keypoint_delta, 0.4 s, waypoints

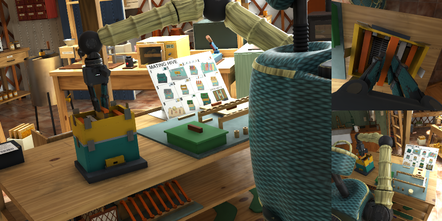R -284 412 1563, 2 100 -5, -90 0 -43, 17. Base. Camera 654, -3 28 96, 99 10 0

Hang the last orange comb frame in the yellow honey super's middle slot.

R499524502493499496507499503 B500500500
